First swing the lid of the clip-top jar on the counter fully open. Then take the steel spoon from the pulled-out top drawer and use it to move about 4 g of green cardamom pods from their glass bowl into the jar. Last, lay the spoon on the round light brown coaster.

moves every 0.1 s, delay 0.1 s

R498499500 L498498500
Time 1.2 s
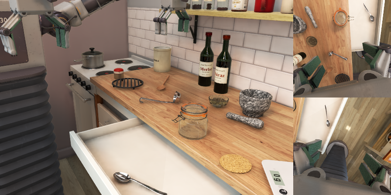C521 R429529403499600500425499433112e334486371 L519530490500600500425500434112e462485573

L497503505
L497509511500500500460
L497514515500500500460
R498498501 L497515516500500500460
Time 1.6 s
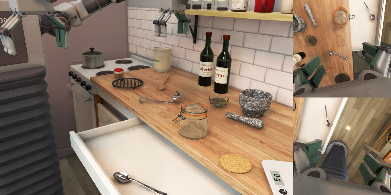C521 R429529402499600500425499433112e335486371 L519533493499600500425500434110e462488575

L497516515500500500460
L497515515500500500460
L496515515501500500464
L496515514e501523508
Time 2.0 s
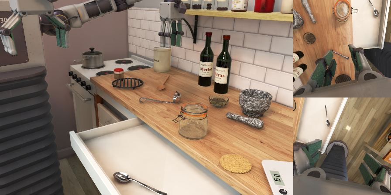C521 R429529403499600500425499433112e335486371 L519541499499600500425499434040e463499581

L496516512e498515508
L496516509e494499507
L495516509e491488507
L495516510e490485506
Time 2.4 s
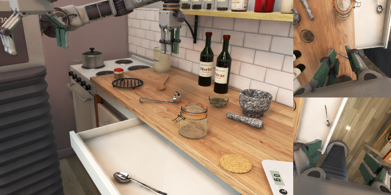C521 R429529403499600500425499433112e334486371 L518549503499600500425500434030e462505585

L495515510e491484504
L496516509500500499500e492484502
L496523501501501496500e496484497
L495535493504502493500e504494493
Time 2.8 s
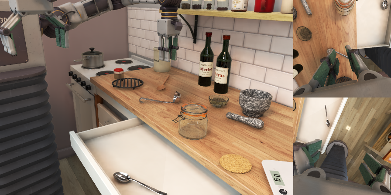C521 R429529403499600500425499433112e334486371 L517556507501600501425501434030e456497588

L494538487505502491500e511505490
L496526486504501492500
L497512487503501493500
L498505488503501494500
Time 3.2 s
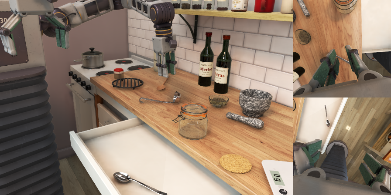C521 R429529402499600500425499433112e335487371 L516571502512599507424514436030e459496585

L497504488503501495500
L497505489502501495500
L497506488502502495500e512520492
L498505488503501495500e513519490
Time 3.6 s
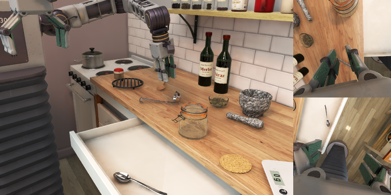C521 R429529403499600500425499433112e335486371 L515573496519597511425522438030e463501582

L498505489503501495500e510504488
L498504488503501494500e508484482
L498504484503501493500
L497503481503502493500
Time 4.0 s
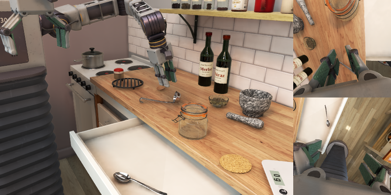C521 R429529403499600500425499433112e335487371 L515576491527595516426531440030e467503577

L497503480504502494500
L498502480504502494500
L499503480504501493500
L499503478504501492500
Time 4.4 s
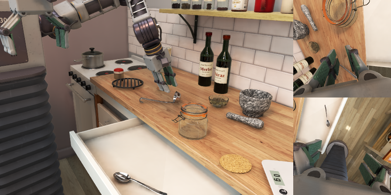C521 R429529402499600500425499433112e335486371 L515578482537591521428542445030e470491563

L499502472505502491500
L499502467506503489500
L498502464507503488500
L499502463508503488500e505501439
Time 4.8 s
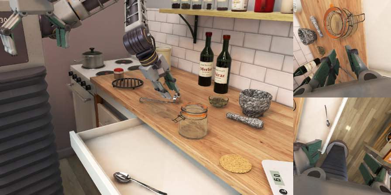C521 R429529403499600500425499433112e335486371 L516581469550582528434557451030e473482543

L500501462509502488500e507515444
L501502462509502487500e507523447
L501502466509503487500e505525453
L501501472508502488500e502523459
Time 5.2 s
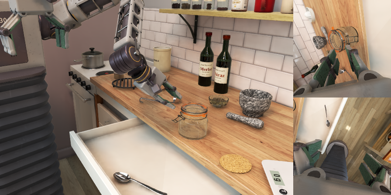C521 R429529402499600500425499433112e335486371 L516582452565566537445575463030e475486518

L501501476507502489500e503529467
L501500483505502492500e504527480
Le502515491
hold
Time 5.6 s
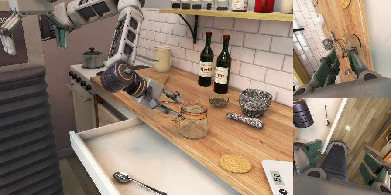C521 R429529402499600500425499433112e335486371 L517583443574554541454584472030e476497505

hold
hold
hold
hold
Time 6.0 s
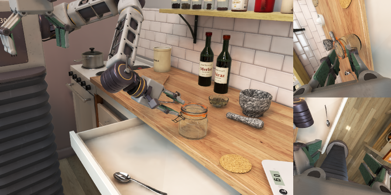C521 R429529403499600500425499433112e335486371 L517583444574554540455584471030e476497506

hold
L498497500
L497496501
hold
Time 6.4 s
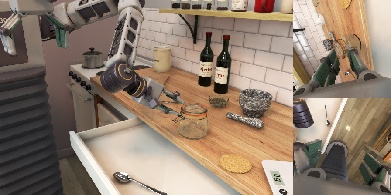C521 R429529402499600500425499433112e335486371 L517583443574554540455584471030e476497506

hold
hold
L499501500501501499500
L499504500501503499500
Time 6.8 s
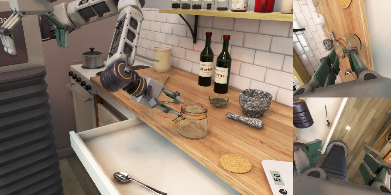C521 R429529403499600500425499433112e335486371 L517583444574554540455584472030e476497506

L500508500501507499500
L502511501502511498500
L505511503503515497500
L507508504503516496500
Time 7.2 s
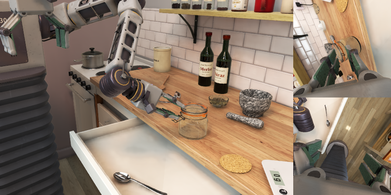C521 R429529402499600500425499433112e335486371 L518588444580551532454586480030e477497506

L508504504502512497500
L508502505501506498500
L508500505501502499500
L507498504
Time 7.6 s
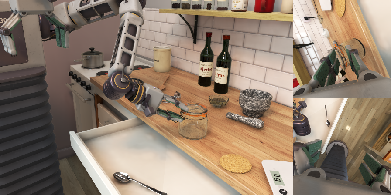C521 R429529403499600500425499433112e335486371 L523590446586547521455588489030e478497510

L504492503500500501500
L502485502499500501500
L502477502499500502500
L503471504499500504500
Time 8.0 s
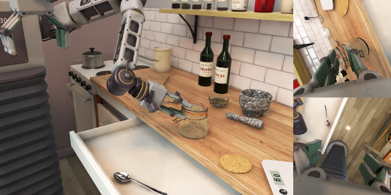C521 R429529402499600500425499433112e335486371 L525586447585548520453588489030e478495513

L506467505499500505500
L509468506499500504500
L512470507499500504500
L515472508499500504500
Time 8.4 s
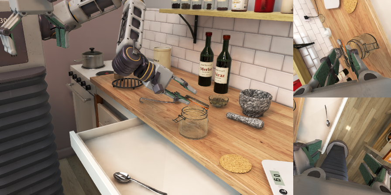C521 R429529403499600500425499433112e335486371 L529574449582554519447584488030e477490523

L518474510499500504500
L520477512499500504500e501501519
L522480513499500504500e501504518
L524483514499500504500
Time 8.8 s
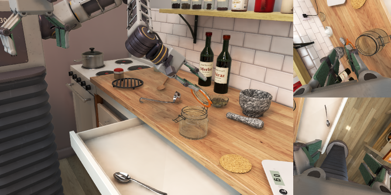C521 R429529402499600500425499433112e335486371 L537564453578560518442580486030e476488533

L525488514499500504500
L524491514499500504500
L522495513499500504500
L521498512499500503500
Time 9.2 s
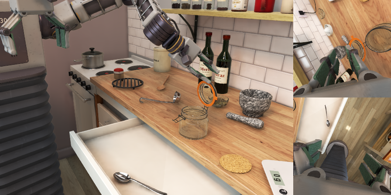C521 R429529403499600500425499433112e335487371 L549560459574565517436576485030e476489540

L518500511499500503500
L515501510
L510501507500500501500
L506500504500500501500
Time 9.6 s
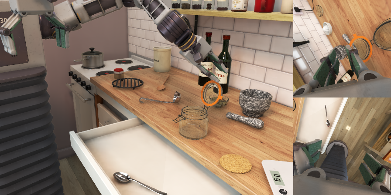C521 R429529403499600500425499433112e335487371 L557561464571568517433573484030e477491543

hold
L499498501
hold
hold
L490498498497500502500
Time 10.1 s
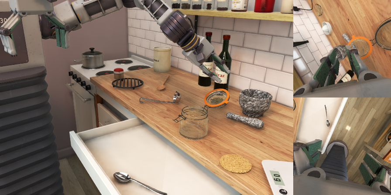C521 R429529403499600500425499433112e334487371 L558561464570569517433572484030e477492543

L481500497493500504500
L467503498489501507500
L455508499485501509500
L449511501483501510500
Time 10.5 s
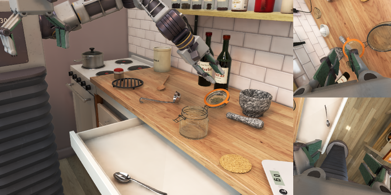C521 R429529402499600500425499433112e335487371 L551563463566575510428566478030e476493549

L448514502482501511500
L448517503482500512500
L448518504483500512500
L450517504484501512500
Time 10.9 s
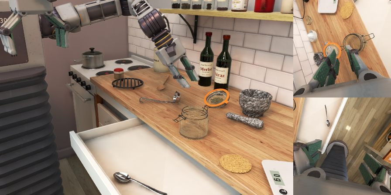C521 R429529403499600500425499433112e335487371 L529569464554583488419547463030e473505567

L454516505485501511500
L457515505486500511500
L459514504487500510500
L461514504488501510500
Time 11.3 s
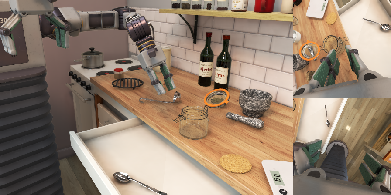C521 R429529403499600500425499433112e335487371 L509576465540586468413523456030e466525583

L461515504488501510500
L461515505487501510500
L462514505486501511500
L463514505486501512500
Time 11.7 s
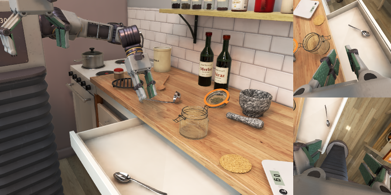C521 R429529403499600500425499433112e335487371 L493583467527583451411502454030e453546592

L464515504486501512500
L471512503487501511500
L481508502489501509500e472515507
L490504501494500506500
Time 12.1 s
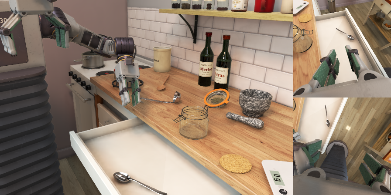C521 R429529403499600500425499433112e335487371 L479589469513574435413477457030e434562599

L497501501498500502500
hold
hold
L499499495504498502500
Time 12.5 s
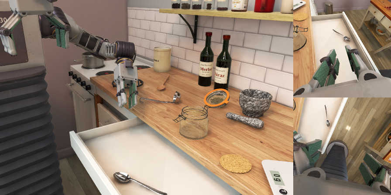C521 R429529402499600500425499433112e335487371 L477590469509571430414470459030e430564600

L499499489507496504503
L501500486507496504500
L502501486506497504500
L501500486505497503500
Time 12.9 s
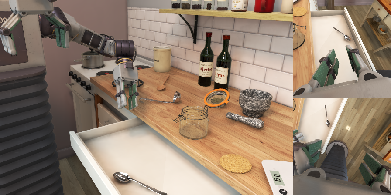C521 R429529403499600500425499433112e335487371 L477591465508577436417470453033e440559597

L500499487504497503500
L500500487504497503500
L500500486505498503500
L501500487505497502500e532461480
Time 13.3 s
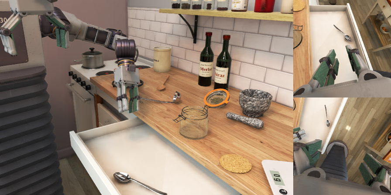C521 R429529403499600500425499433112e335486371 L478592459507581442421469447033e453549591

L500499489503498501500e522471485
L498499492502499501500e515482487
L497498495e510487491
L498498497501500501500e508488493
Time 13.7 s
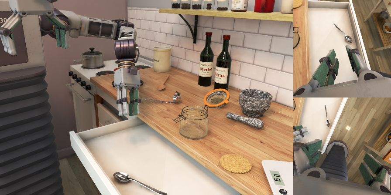C521 R429529402499600500425499433112e335487371 L479593454506585447423470443033e463537584

L500498500501499500500e506488494
L502499501501498500500e504493496
L502500500e502507495
L501499498501499500500
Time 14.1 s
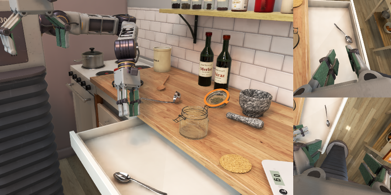C521 R429529403499600500425499433112e335486371 L479593453507586449424471441033e466530582

L499500498502499501500
L498498497
L498499497
L499499496501499500500
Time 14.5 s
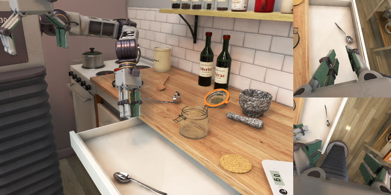C521 R429529403499600500425499433112e335486371 L480593451506587451425471440033e466537580

L499499496
L499499497501499501500
L500499497502499501500
L499499497
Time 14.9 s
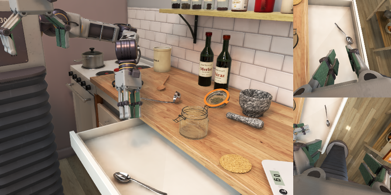C521 R429529403499600500425499433112e335486371 L480594450506587452426471439033e467543578

L499499497501500500500
L499499497501499500500
L499499496501499500500
L499499496501499500500
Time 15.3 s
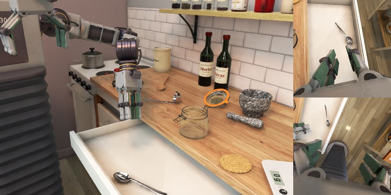C521 R429529403499600500425499433112e335486371 L481594448506588454427472438033e467548575

L500499497501499500500
L499499497501499501500
L499499497502499501500
L499499496
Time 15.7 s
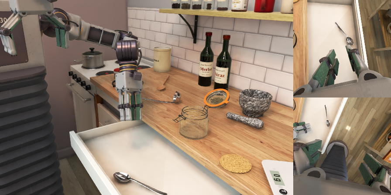C521 R429529403499600500425499433112e335486371 L481594446506589455428472436033e467552572

L499499496501499500500
L499499496501499500500
L499499497
L499499497501499501500
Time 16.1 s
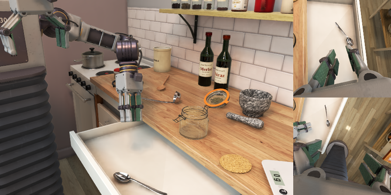C521 R429529403499600500425499433112e335486371 L481595444505590457429473435033e468555569

L500500492503498501500
L502503481506496502500
L504505472508494503500
L504506468509493504500
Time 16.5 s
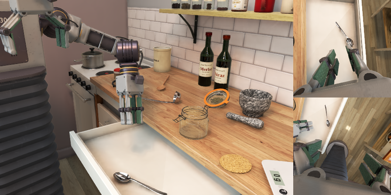C521 R429529403499600500425499433112e335486371 L482596440505592462432475431033e469561560

L505508465511493504500
L506510462512492503500
L505513461513491503500
L504516464513490503500
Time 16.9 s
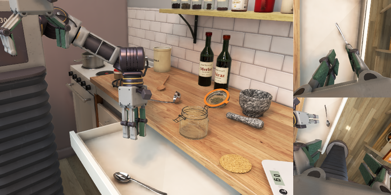C521 R429529402499600500425499433112e335486371 L485600425502597478441483421033e471569534

L504519467513490502500e496494442
L503519475510492501500e496492455
L502517486507494500500
L500512496504496500500
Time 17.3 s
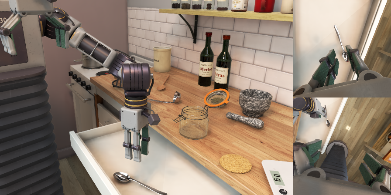C521 R429529402499600500425499433112e335486371 L487608410500600497453497412033e469568510

hold
L499499501
hold
hold
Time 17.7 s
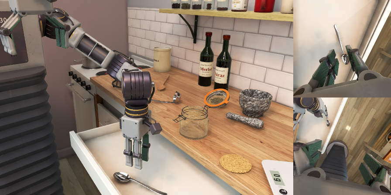C521 R429529403499600500425499433112e335486371 L487612409500600501456500410033e468568507

hold
L499504501
L499511501
L500520501
